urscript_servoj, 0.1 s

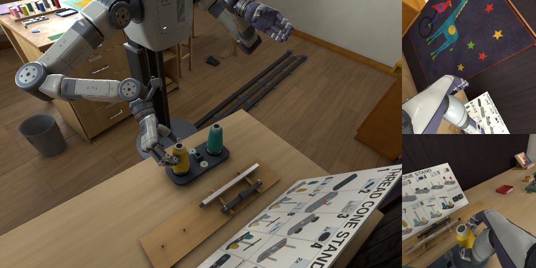R joints -10 65 -2 125 13 -59 125, 532 -395 95, 68 36 -65, 47 -88 0, 42, tips 14 16 124, 24 72 126, 6 74 125, -10 43 56, -22 42 51. L joints 46 20 -40 134 2 -85 140, 544 23 348, 62 -78 -2, -76 -61 22, 96, tips 15 12 123, 21 -106 124, 4 -106 125, -13 -107 122, -28 -104 102. Torso joints 660. Base. Camera 837 -660 601, -44 53 -73, 76 65 2
servoj([-0.1798, 1.1388, -0.0316, 2.1886, 0.2302, -1.0229, 2.1891]) # right
rq_move(143) # right
set_thumb([0.014, 0.016, 0.124]) # right
set_index([0.024, 0.072, 0.126]) # right
set_middle([0.006, 0.074, 0.125]) # right
set_ring([-0.010, 0.043, 0.056]) # right
set_little([-0.022, 0.042, 0.051]) # right
servoj([0.8091, 0.3447, -0.6999, 2.3398, 0.0367, -1.4914, 2.4378]) # left
rq_move(0) # left
set_thumb([0.015, 0.012, 0.123]) # left
set_index([0.021, -0.106, 0.124]) # left
set_middle([0.004, -0.106, 0.125]) # left
set_ring([-0.013, -0.107, 0.122]) # left
set_little([-0.028, -0.104, 0.102]) # left
set_torso([0.660])
set_base([0.000, 0.000, 0.0000])

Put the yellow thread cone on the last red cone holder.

servoj([-0.1771, 1.1444, -0.0274, 2.1924, 0.2396, -1.0287, 2.1875]) # right
rq_move(96) # right
set_thumb([0.015, 0.009, 0.124]) # right
set_index([0.024, 0.084, 0.126]) # right
set_middle([0.006, 0.083, 0.125]) # right
set_ring([-0.010, 0.042, 0.059]) # right
set_little([-0.022, 0.040, 0.054]) # right
set_base([0.000, 0.000, -0.0001])
